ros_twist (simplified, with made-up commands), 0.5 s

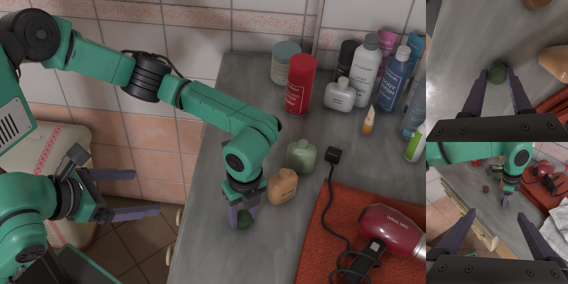R 364 139 232, 27 76 -59, 94 -34 0, 80. L 471 308 22, 0 0 -100, 45 89 0, 35. Camera 781 -168 960, -40 50 -77, 80 60 -3

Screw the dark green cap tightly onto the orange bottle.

right_twist: {linear: {x: 0.000, y: 0.000, z: 0.000}, angular: {x: 0.00, y: 0.00, z: 0.00}}
right_gripper: {position: 0.080}
left_twist: {linear: {x: 0.017, y: 0.066, z: 0.146}, angular: {x: 0.00, y: 0.00, z: 0.24}}
left_gripper: {position: 0.029}
